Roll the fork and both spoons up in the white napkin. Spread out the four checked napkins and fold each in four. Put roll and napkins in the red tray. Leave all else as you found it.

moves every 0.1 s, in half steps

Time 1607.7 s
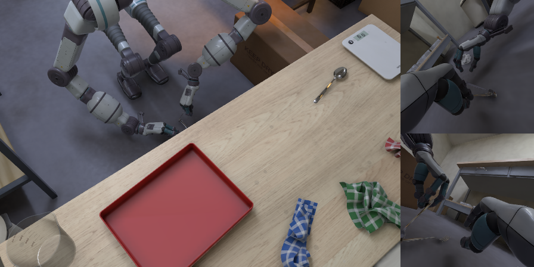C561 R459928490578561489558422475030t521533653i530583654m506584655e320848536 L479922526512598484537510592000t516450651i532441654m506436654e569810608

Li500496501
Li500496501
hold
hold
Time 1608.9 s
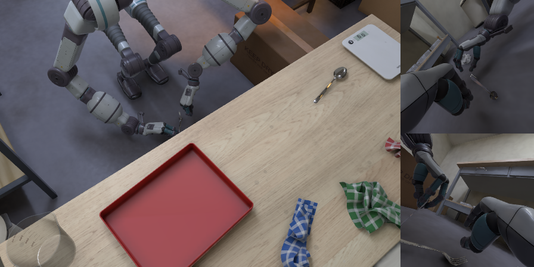C561 R459928490578561489558422475030t521533653i530583654m506584655e320848536 L479922527512598484537510592000t516451650i530442653m506436654e569810608

hold
hold
hold
hold
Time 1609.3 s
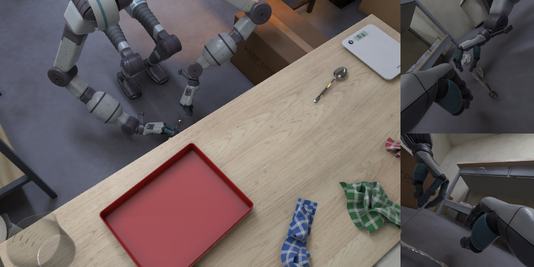C561 R459928490578561489558422475030t521533653i530583654m506584655e320848536 L479922527512598484537510592000t516451650i530442653m506436654e569810608

Li501496501
hold
hold
hold
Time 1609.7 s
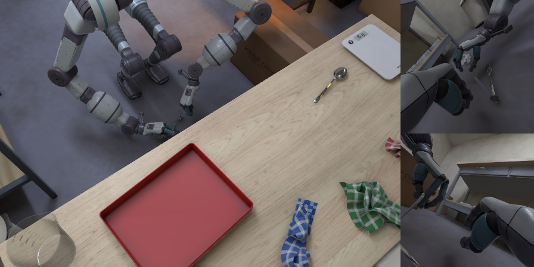C561 R459928490578561489558422475030t521533653i530583654m506584655e320848536 L479922527512598484537510592000t516451650i531442653m506436654e569810608

hold
hold
hold
hold
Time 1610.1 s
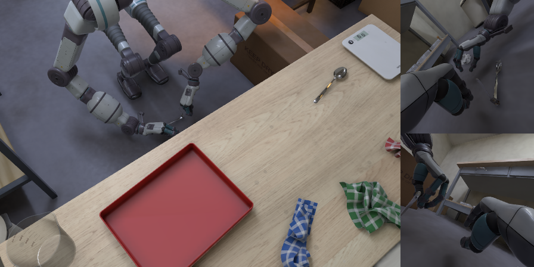C561 R459928490578561489558422475030t521533653i530583654m506584655e320848536 L479922527512598484537510592000t516451650i531442653m506436654e569810608

hold
hold
hold
hold
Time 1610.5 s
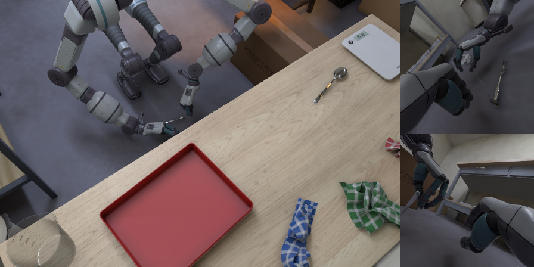C561 R459928490578561489558422475030t521533653i530583654m506584655e320848536 L479922527512598484537510592000t516451650i531442653m506436654e569810608

Lt501497500
hold
hold
hold
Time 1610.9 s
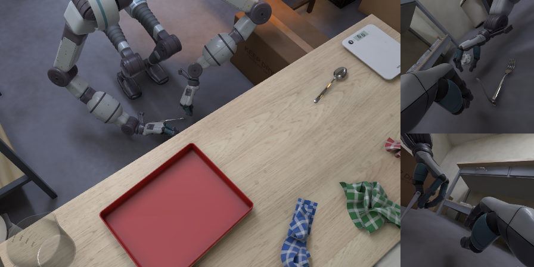C561 R459928490578561489558422475030t521533653i530583654m506584655e320848536 L479922527512598484537510592000t516450651i531442653m506436654e569810608

hold
hold
hold
hold
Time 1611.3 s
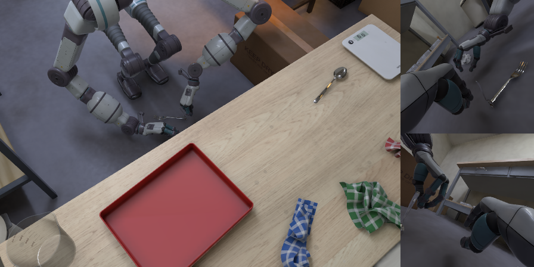C561 R459928490578561489558422475030t521533653i530583654m506584655e320848536 L479922527512598484537510592000t516450651i531442653m506436654e569810608

hold
hold
hold
hold
